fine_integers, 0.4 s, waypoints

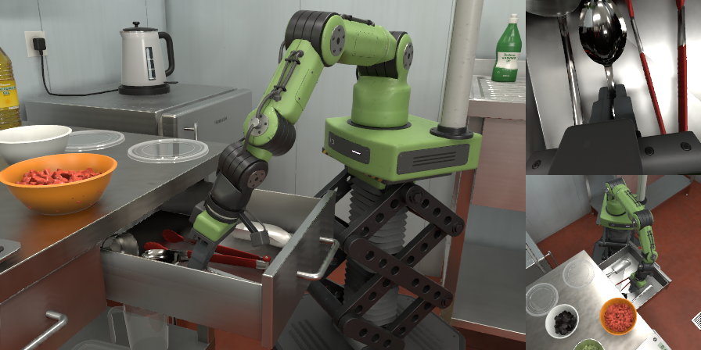R 515 146 669, 30 -30 -91, -71 -71 0, 9. Camera 700 902 1104, -37 -87 -32, -92 39 0
51452,14646,66863,26928,-11180,6016,854

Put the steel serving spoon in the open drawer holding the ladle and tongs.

51484,14615,66270,26930,-11187,6025,11
